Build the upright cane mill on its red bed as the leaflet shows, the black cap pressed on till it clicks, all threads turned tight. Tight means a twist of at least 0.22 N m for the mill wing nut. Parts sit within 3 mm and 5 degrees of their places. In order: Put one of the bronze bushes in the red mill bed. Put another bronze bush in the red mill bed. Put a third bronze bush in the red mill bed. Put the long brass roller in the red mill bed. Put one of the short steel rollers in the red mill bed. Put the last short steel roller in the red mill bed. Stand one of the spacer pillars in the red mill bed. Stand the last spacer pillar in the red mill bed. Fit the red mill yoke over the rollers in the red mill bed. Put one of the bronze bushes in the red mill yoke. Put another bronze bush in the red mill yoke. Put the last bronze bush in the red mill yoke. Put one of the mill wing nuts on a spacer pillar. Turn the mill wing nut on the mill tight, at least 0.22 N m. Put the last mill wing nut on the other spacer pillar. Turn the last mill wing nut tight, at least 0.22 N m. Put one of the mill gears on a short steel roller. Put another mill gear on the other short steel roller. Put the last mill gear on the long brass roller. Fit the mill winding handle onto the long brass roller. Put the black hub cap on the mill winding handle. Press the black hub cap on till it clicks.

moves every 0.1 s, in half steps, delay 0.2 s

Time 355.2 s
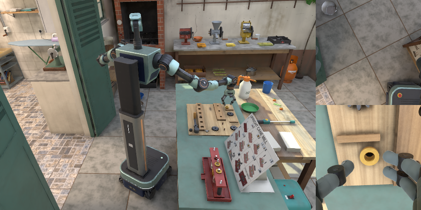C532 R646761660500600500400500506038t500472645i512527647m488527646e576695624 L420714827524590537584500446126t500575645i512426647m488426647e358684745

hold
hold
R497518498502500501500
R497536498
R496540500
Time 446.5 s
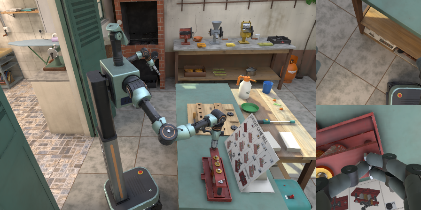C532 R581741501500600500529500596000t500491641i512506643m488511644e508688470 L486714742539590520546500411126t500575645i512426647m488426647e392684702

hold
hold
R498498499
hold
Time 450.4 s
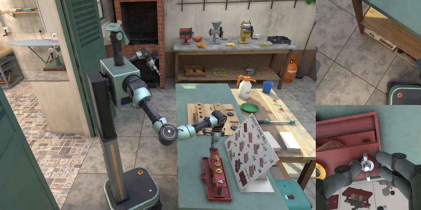C532 R582743502500600501516499599020t500482644i512518646m488520647e508689471 L486714742539590520546500411126t500575645i512426647m488426647e392684702

Rt500512495i500488496
Rt500513495m500485495
Rt500513494i500487495m500484494
Rt500514495i500493498m500482494
Rt500506498i500498500m500492498
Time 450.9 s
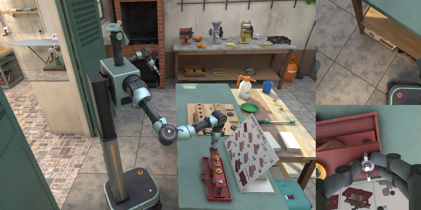C532 R582743501500600501516499599015t500484643i512509643m488521647e508689471 L486714742539590520546500411126t500575645i512426647m488426647e392684702

Rt500499500i500502501m500501500
Rt500498500i500504501m500502500
Rt500497500i500504500m500502500
Rt500498500
Ri500503500
Rt500498501i500506502
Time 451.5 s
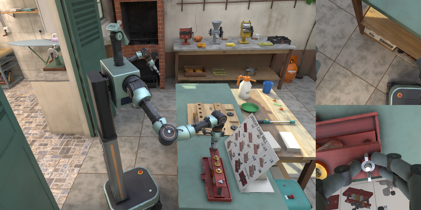C532 R581743501500600501517499599020t500481644i512513644m488523647e508689471 L486714742539590520546500411126t500575645i512426647m488426647e392684702

R498498499t500497501i500507502
Ri500507502
R498496496498502499500t500497501
Ri500503501m500499500
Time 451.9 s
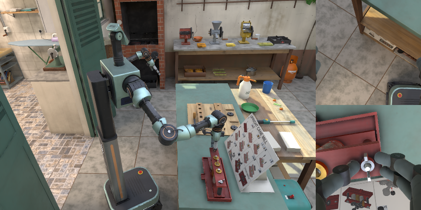C532 R582743501500600501517499599025t500479644i512518645m488523647e508689471 L486714742539590520546500411126t500575645i512426647m488426647e392684702

R498496496
hold
hold
Rt500501500i500499500m500499499
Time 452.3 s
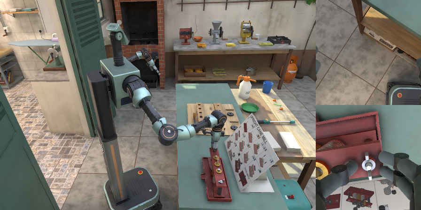C532 R582743501501600500517500598029t500477645i512522646m488523647e508689471 L486714742539590520546500411126t500575645i512426647m488426647e392684702

Rt500502500i500498500m500497499
R497498501t500500501i500500501m500499499
Rt500504500i500496500m500496500
Rt500504500i500495500
Rt500505500m500496501
Rt500505500i500495500m500496500
Rt500505500i500495500m500495500
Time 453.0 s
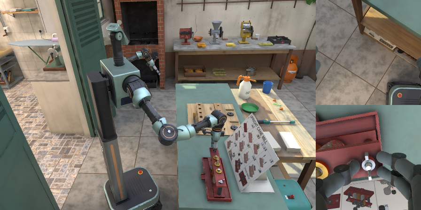C532 R581743501501600500517500598020t500481645i512517647m488518646e508689471 L486714742539590520546500411126t500575645i512426647m488426647e392684702

Rt500505500i500495500m500495500
Rt500500499i500495500m500495500
Rt500499500i500495500m500495500
Ri500499500m500495500
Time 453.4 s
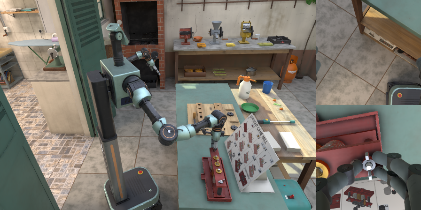C532 R581743501501600500517500598012t500484646i512513647m488514647e508689471 L486714742539590520546500411126t500575645i512426647m488426647e392684702

Ri500501500m500495500
Rm500497500
Rt500510496i500491497m500494497
Rt500521491i500483493m500486493
Rt500521490i500483493m500485492
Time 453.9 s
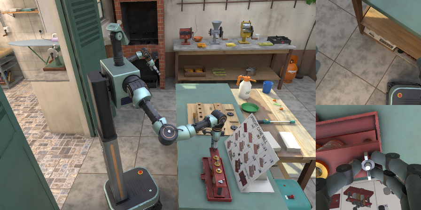C532 R582742501501600500517500598012t500482646i512512647m488510647e508689471 L486714742539590520546500411126t500575645i512426647m488426647e392684702

Rm500485493
hold
Rm500485493
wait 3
R498498499500538500500
R498498499500578500500
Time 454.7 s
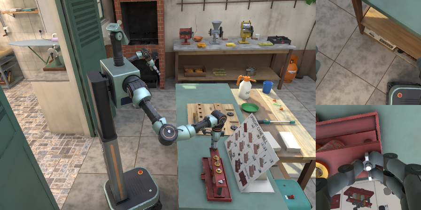C532 R581743501500600500517500598006t500485645i512509646m488509646e508689471 L486714742539590520546500411126t500575645i512426647m488426647e392684702

R498498499500600500500
R498498499500604500500
R498498499500608500500
R498498499500606500500
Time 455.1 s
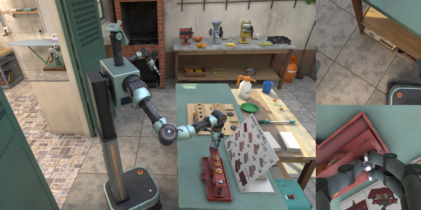C532 R581743501500600500573500569006t500485645i512508646m488509646e508689471 L486714742539590520546500411126t500575645i512426647m488426647e392684702

R498498499500608500500
R498498499500608500500
R498498499500598500500t500520490m500482491
R498498499500592500500t500523489i500485493m500479490
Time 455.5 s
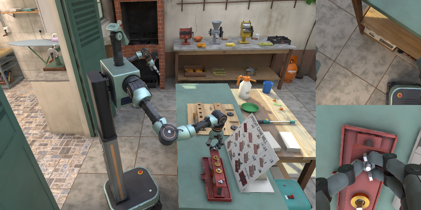C532 R581743501499600500600501500006t500485645i512508646m488510647e508690471 L486714742539590520546500411126t500575645i512426647m488426647e392684702

R498498496500582500500t500525487i500484492m500476488
R497498498500572500500t500526486i500483492m500475487
R497498498500562500500i500484492
R497498498500552500500
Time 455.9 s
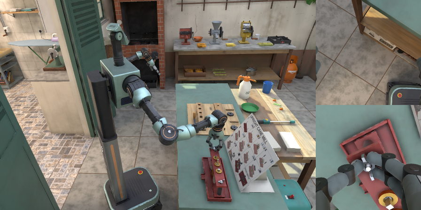C532 R582743501499600500583501444006t500485645i512506645m488511647e508690472 L486714742539590520546500411126t500575645i512426647m488426647e392684702

R496500495500536500500i500490495m500472485
R494502494500522500500t500519490i500493496m500468482
R496504495500516500500t500519490i500488493m500473486
R495504497499514502500
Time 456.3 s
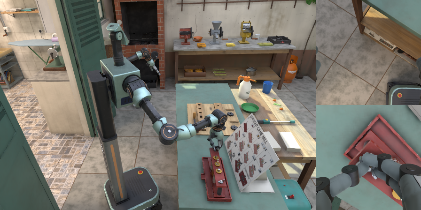C532 R582742502500600501565501424000t500492642i512500643m488514648e508689471 L486714742539590520546500411126t500575645i512426647m488426647e392684702

R495504497497512501500
R493504496498512499500
R494504494498512499500
R494504494500510500500i500490494m500471485
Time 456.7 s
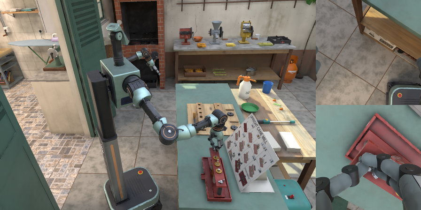C532 R582742502500600500559500419000t500492642i512499643m488515649e508689471 L486714742539590520546500411126t500575645i512426647m488426647e392684702

R493504496499508502500
R497498498500498500500
hold
hold
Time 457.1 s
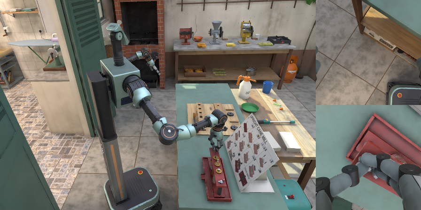C532 R582742502500600501557501418000t500492642i512499643m488515648e508689471 L486714742539590520546500411126t500575645i512426647m488426647e392684702

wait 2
Rt500513494i500494497m500481492
Rt500503498i500498499m500495498
Rt500499500i500501500m500501500
Rt500497500i500502500m500502500
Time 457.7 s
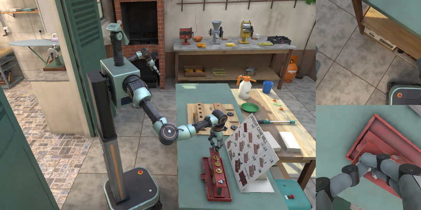C532 R582742502500600501558501418000t500492642i512499643m488515648e508689471 L486714742539590520546500411126t500575645i512426647m488426647e392684702

R497500498t500496501i500504500m500503500
Rt500493501i500508500m500506499
Rt500484503i500518502m500509498
Rt500480503i500518503m500506498
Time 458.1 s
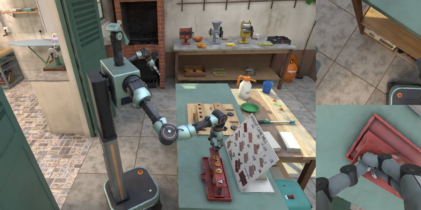C532 R582742501500600501557501418002t500490642i512501643m488517649e508689471 L486714742539590520546500411126t500575645i512426647m488426647e392684702

Rt500483503i500516503m500503499
Rt500496501
R498490499t500497501i500510501m500505500
R497472498t500491500i500516501m500514500
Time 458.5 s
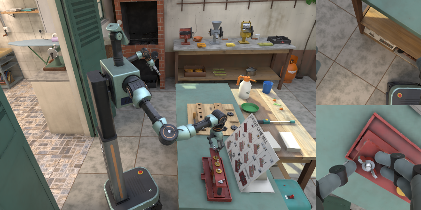C532 R582742501500600501557501418034t500471645i512520646m488524647e508689471 L486714742539590520546500411126t500575645i512426647m488426647e392684702

R496458495498504499500t500487500i500518500m500516500
R493460489498508499500
R491470485498510499500
R492482486i500503500
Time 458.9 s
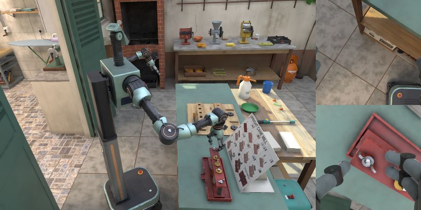C532 R582737501500600500556500417056t500462646i512536647m488536647e509685469 L486714742539590520546500411126t500575645i512426647m488426647e392684702

hold
Rt500499500
hold
B502500502
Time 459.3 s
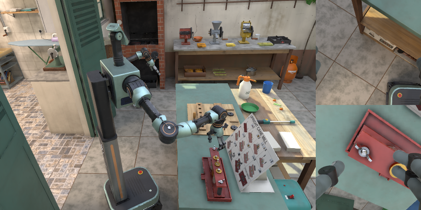C532 R581734499501600499553499415064t500459645i512541647m488540647e508681466 L486714742539590520546500411126t500575645i512426647m488426647e392684702

R498498499500502500500 B509502512
B521504528
R502500504499500502500 B533507545
B543509558
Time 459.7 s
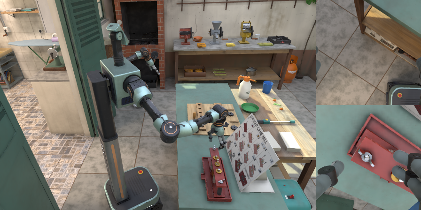C532 R584734503501600500554499416065t500458645i512541647m488540647e511681468 L483713744539590521548500412126t500575645i512426647m488426647e392684702

B550511567
R500498507 B551511569
B547511565
B540510557
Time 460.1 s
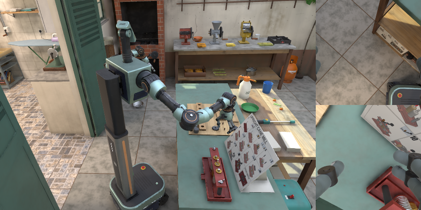C532 R608734544500600499568499426065t500458645i512541647m488540647e538682495 L468714764534590527562500422126t500575645i512426647m488426647e385684707

B530507542
B517503524
hold
hold
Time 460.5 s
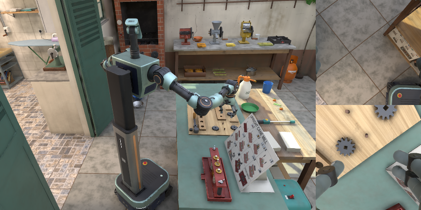C532 R621734585500600498578499438065t500458645i512541647m488540647e564681529 L450715781530590532573499432126t500575645i512426647m488426647e374683711

hold
hold
hold
hold
